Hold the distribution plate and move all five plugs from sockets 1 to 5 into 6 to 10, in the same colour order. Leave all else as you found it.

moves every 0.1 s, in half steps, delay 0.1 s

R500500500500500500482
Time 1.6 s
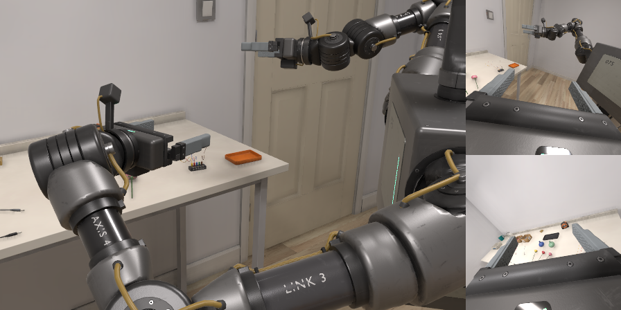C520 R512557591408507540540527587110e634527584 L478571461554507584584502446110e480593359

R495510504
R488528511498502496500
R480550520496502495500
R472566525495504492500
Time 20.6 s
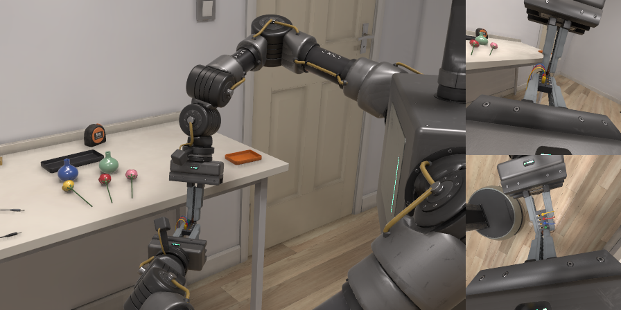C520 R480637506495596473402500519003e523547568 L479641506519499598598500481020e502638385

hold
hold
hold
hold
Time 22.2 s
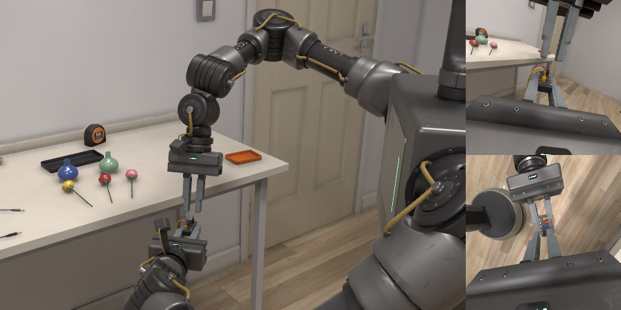C520 R479630502495596473402500519014e522544564 L479641506519499598598500481020e502638385

R485506461
R490510472
R495516485
R499518494
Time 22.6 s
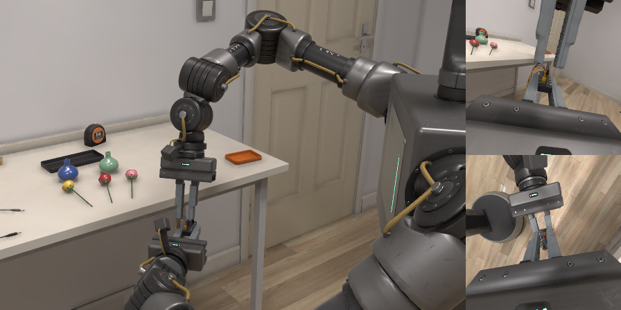C520 R476632496495596473402500519014e518545559 L479641506519499598598500481020e502638385

R500518500
R500516500
R500514500
hold
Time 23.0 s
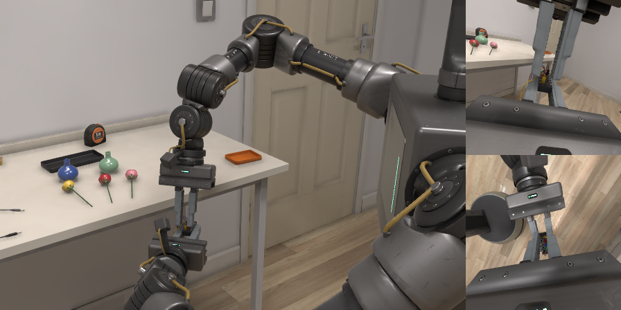C520 R476635495495596473402500519014e517547559 L479641506519499598598500481020e502638385

hold
R502500501500500500486
hold
hold
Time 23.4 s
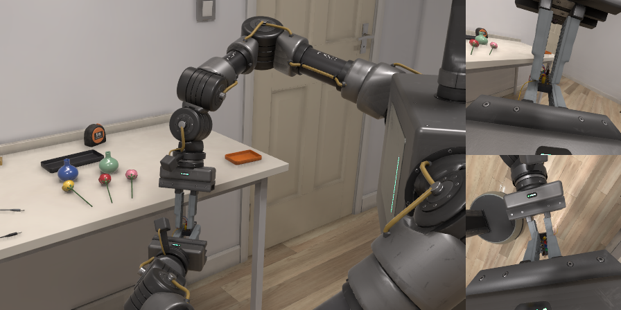C520 R476636495495596473402500519014e517548559 L479641506519499598598500481020e502638385

R500500500
hold
hold
hold
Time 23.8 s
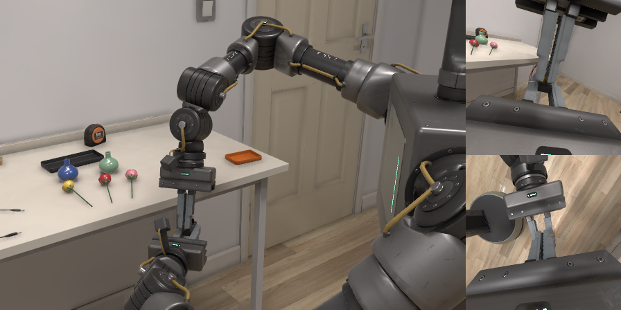C520 R476636495495596473402500519003e517548559 L479642506519499598598500481020e502638385

R500494500
R500488500
R500482500
R501480498
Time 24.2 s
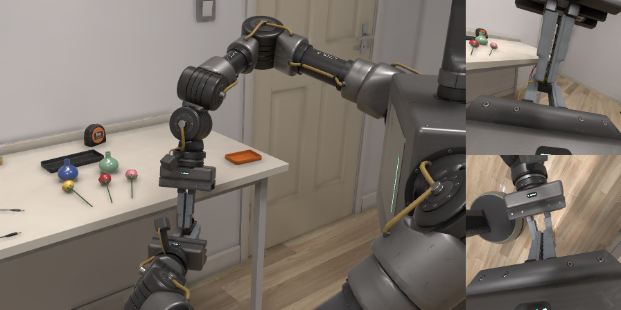C520 R476635496495596473402500519003e517547559 L479641506519499598598501481020e502638385

R501484498
R503492499
R506498499
R511500498
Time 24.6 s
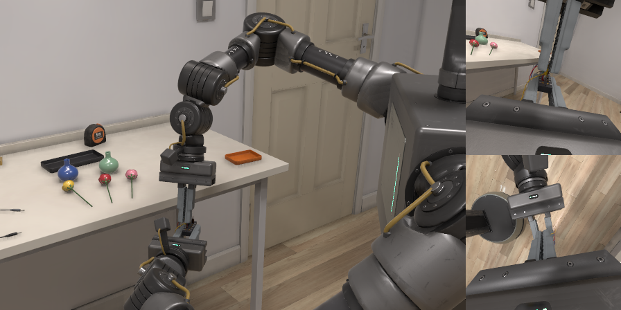C520 R477632495495596473402500519003e518545560 L479641506519499598598500481020e502638385

R511504498
R506508499
hold
hold
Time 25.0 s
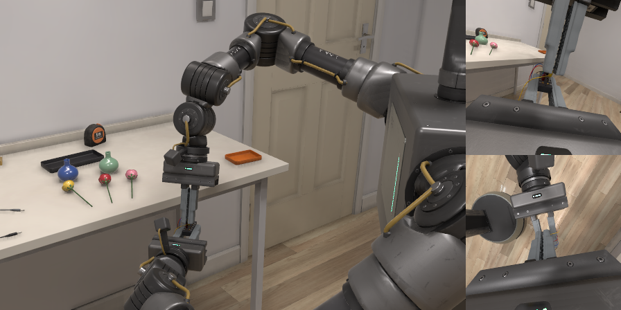C520 R478633495495596473402500519003e518546560 L479641506519499598598500481020e502638385

hold
hold
hold
R503500499
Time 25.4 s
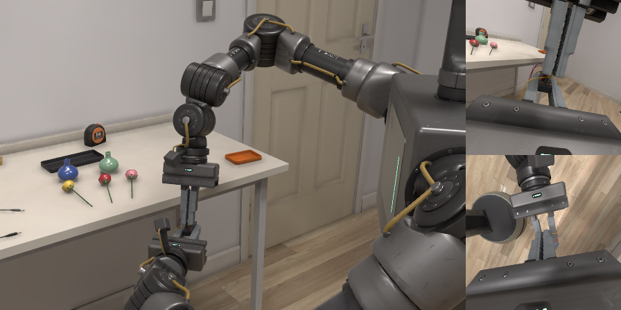C520 R478633495495596473402500519004e518546560 L479641506519499598598500481020e502638385

R503502499
Re501492498
R500504500
R500508500
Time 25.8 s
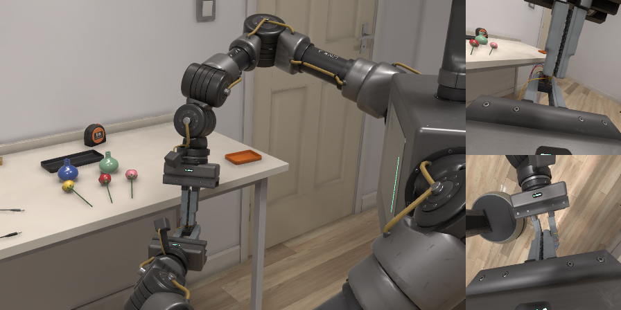C520 R478634495495596473402500519004e518545560 L479641506519499598598500481020e502638385

R500514500
R502518501
R502522501
R502520501
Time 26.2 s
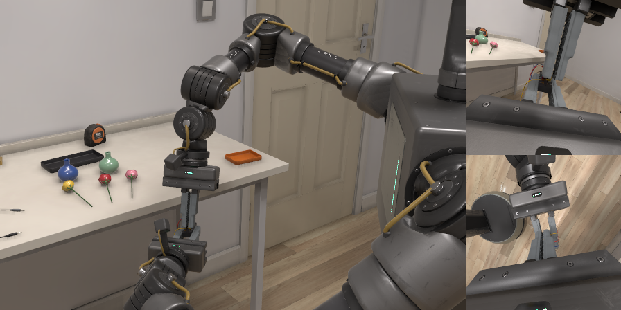C520 R478635495495596473402500519004e518546560 L479642506519500598598500481020e502638385

hold
R500500500 L500492500500500500500
R502494501
hold
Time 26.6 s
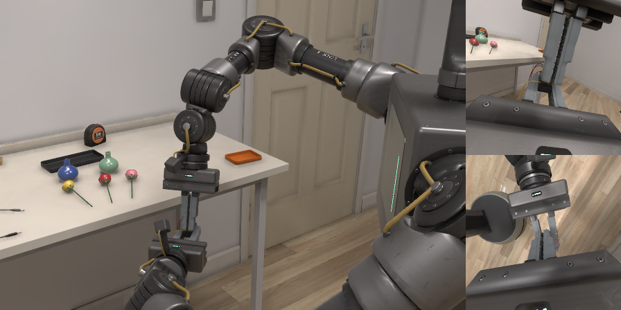C520 R478636495495596473402500519004e518547560 L479642506519500598598500481020e503638385

R500504500
R500506500
hold
hold
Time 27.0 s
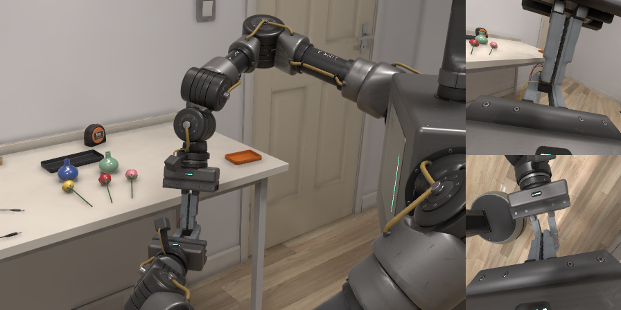C520 R478636495495596473402500519004e518547560 L479642506519500598598500481020e502638385

hold
hold
R500504500500500500511
hold
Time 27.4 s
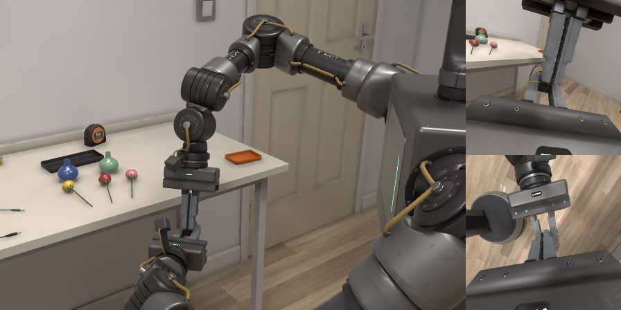C520 R478636495495596473402500519004e518547560 L479642506519500598598500481020e502638385

hold
hold
R500492500494500501500
R502478501483498504500
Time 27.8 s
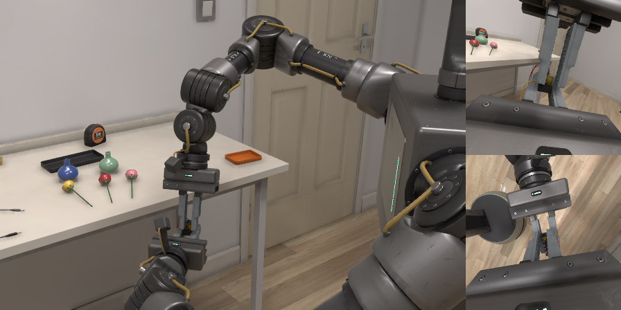C520 R478636495495596473402500519015e518547561 L479641506519500598598500481020e502638385

R501472506471496505500
R500476507465496506500
R499482509465496506500
R499486509465496506500
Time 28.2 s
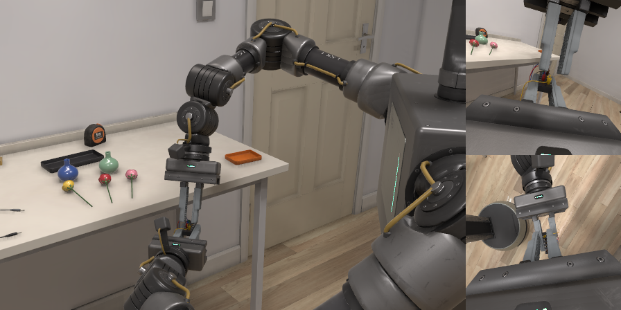C520 R478632496492589454401500517015e526552573 L479641506519500598598500481020e502638385

R498488511465496506500
R497494515465496506500 L500500500
R496498517465496506500
R498502513465496503500
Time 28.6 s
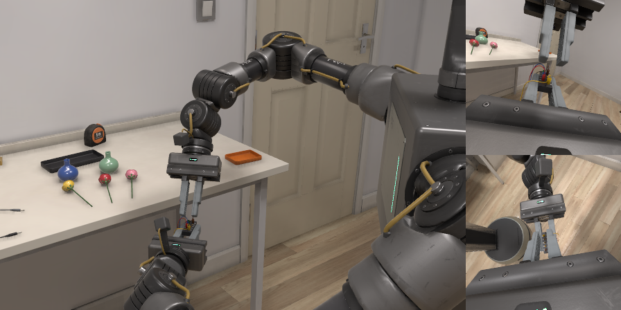C520 R478630498491575434401500514015e535562583 L479641506519500598598500481020e502638385

R499506509465496503500
R500510507466496504500
R499512504471496505500
R499514502
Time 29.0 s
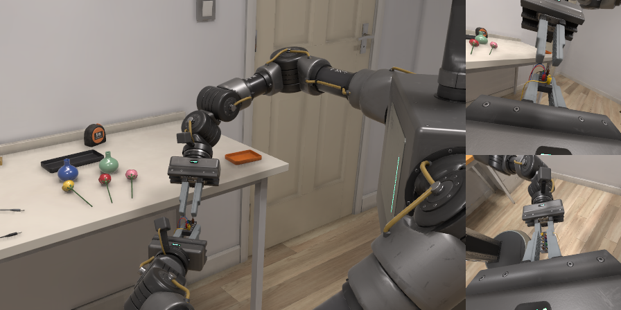C520 R478631500491557418401500511015e540572587 L479641506519500598598500481020e502638385

R499514497
R499512494
R501510496
hold
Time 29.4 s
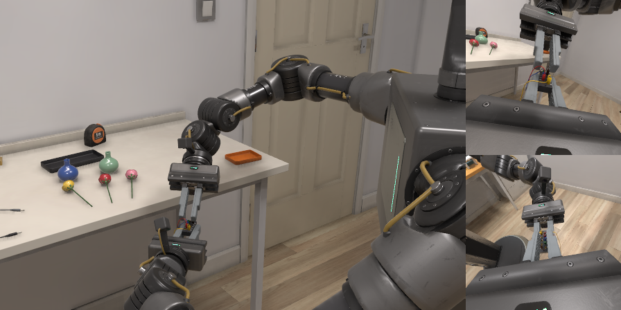C520 R477633500491553416401500510015e540574587 L479641506519500598598500481020e502637385

hold
R501502498500500500485
hold
hold
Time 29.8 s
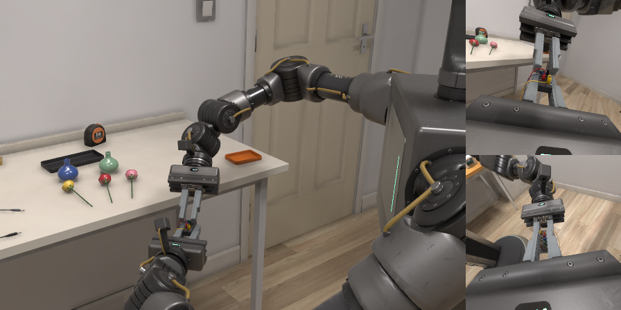C520 R478634500491553416401500510015e539575587 L479641506519500598598500481020e502638385

hold
hold
hold
hold
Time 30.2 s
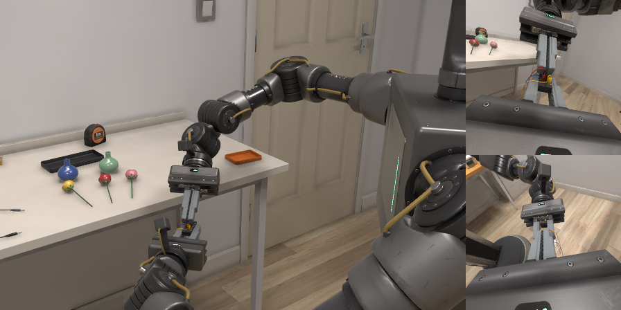C520 R478634500491553416401500510003e539575587 L479642506519500598598500481020e502638385

R500494500
R500488500
R501482498
R501480498
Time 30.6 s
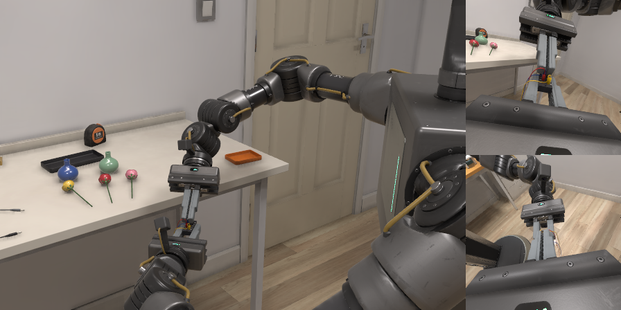C520 R478634500491553416401500510003e540574587 L479641506519499598598500481020e502637385

R501484498
R503492499
R506498499
R508500498
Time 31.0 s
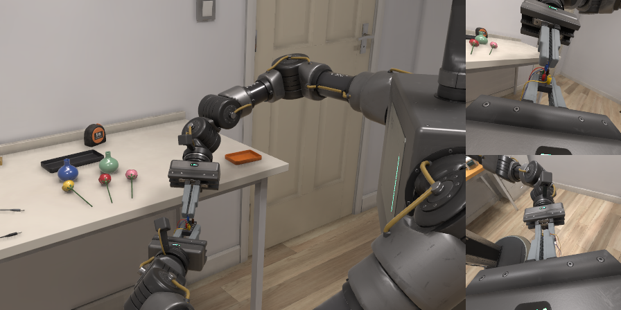C520 R478631500491553416401500510004e540573587 L479642506519500598598500481020e502638385

R509504497
R507506497
R503506499
hold
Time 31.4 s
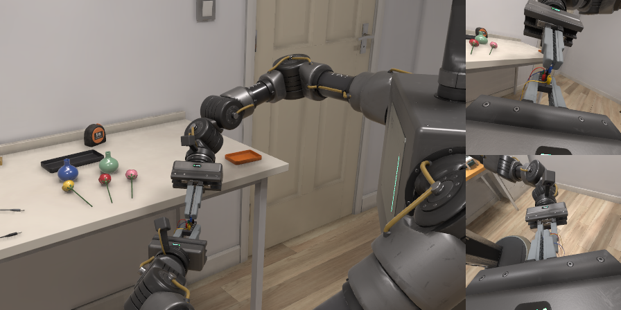C520 R479632499491553416401500510004e541573588 L479641506519500598598500481020e502637385

hold
hold
hold
hold
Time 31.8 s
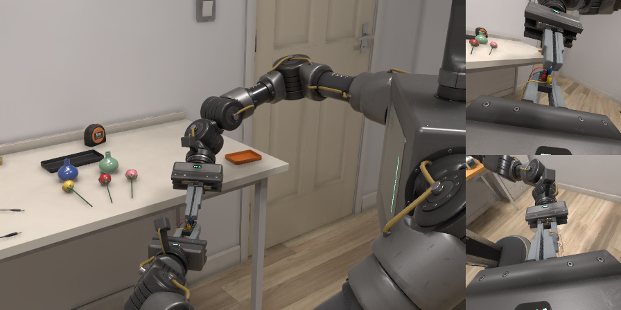C520 R479632499491553416401500510004e541574588 L479641506519500598598500481020e502637385

R501500503
R502502501
R500504500
R500508500
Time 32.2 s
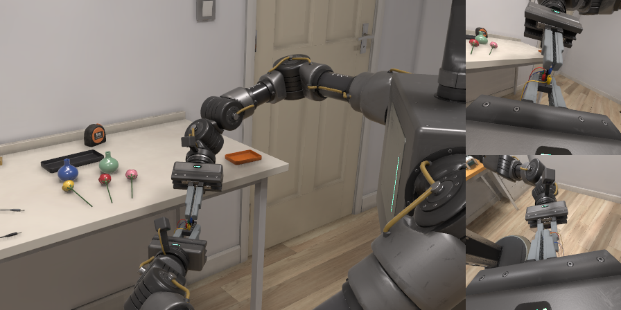C520 R480632500491553416401500510004e541574588 L479641506519500598598500481020e502638385

R500514500
R500520500
R502526501
R502522501
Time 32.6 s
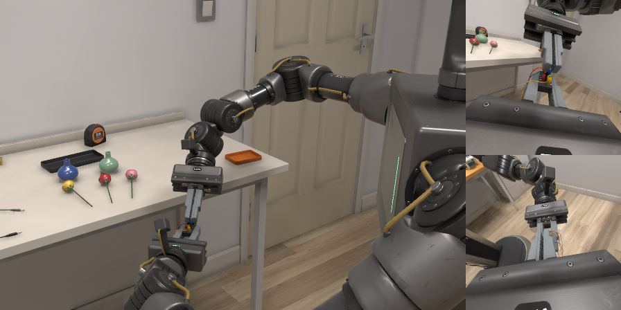C520 R479634500491552415400499510004e541575587 L479642506519500598598500481020e502638385

hold
R500500500e497488498
R500492500
hold
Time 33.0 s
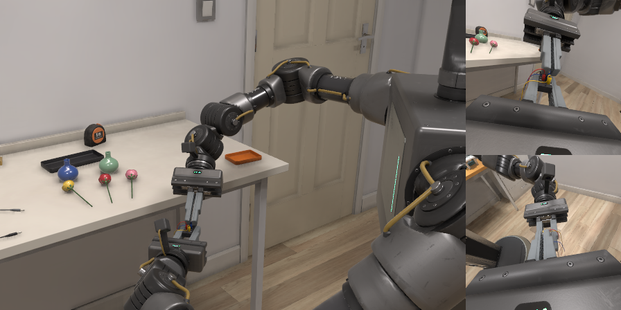C520 R479635500491552415401500510004e540574587 L479642506519500598598500481020e502637385

R501504498
hold
hold
hold
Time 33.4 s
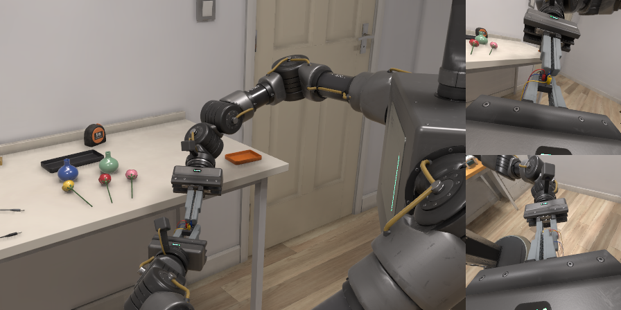C520 R479634500491553415401500510004e540574587 L479642506519500598598500481020e502637385

hold
R500502500500500500510
R500502500500500500508
hold
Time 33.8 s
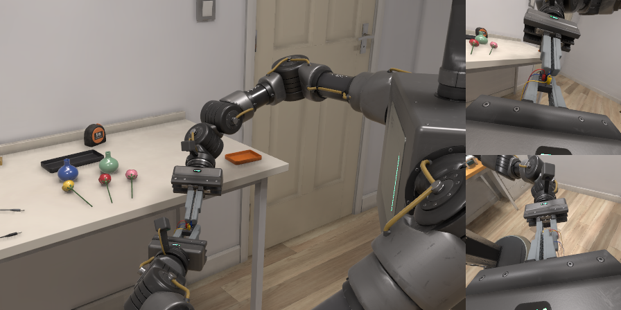C520 R479634500491553415401500510004e540574587 L479642506519500598598500481020e502637385

hold
hold
R501492498506502499500
R501482498508504498500
